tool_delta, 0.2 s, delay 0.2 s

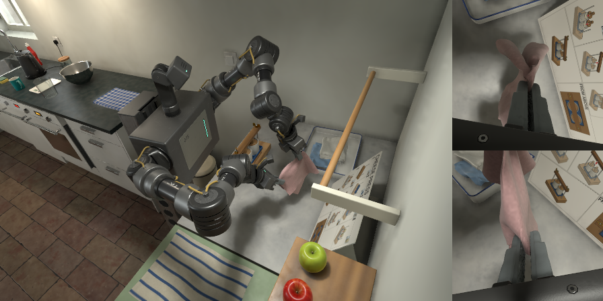R 96 844 738, 69 66 29, 48 -11 -87, 9. L 177 771 791, 32 94 6, 48 -11 -87, 3. Base. Camera 1026, -10 66 75, 99 14 0

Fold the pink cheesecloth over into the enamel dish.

R499500502502503501499 L499501499502502500501 B500500500
